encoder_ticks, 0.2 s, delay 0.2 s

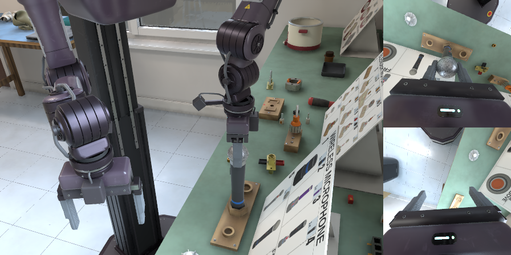R joints -5 -7 23 113 -16 -105 32, 392 -320 1010, 0 0 -100, 64 77 0, 110. L joints 91 7 -130 94 -50 -2 -145, 403 28 971, 0 0 -100, -63 78 0, 48. Torso joints 945. Base. Camera 867 -514 1491, -64 56 -52, 68 73 -6
1987,1966,2306,3329,1865,849,2416,110,3082,2131,572,3116,1476,2029,394,48,945,0,0,2048

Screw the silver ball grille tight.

1987,1966,2306,3329,1865,849,2416,110,3084,2129,571,3116,1478,2032,383,64,945,0,0,2048
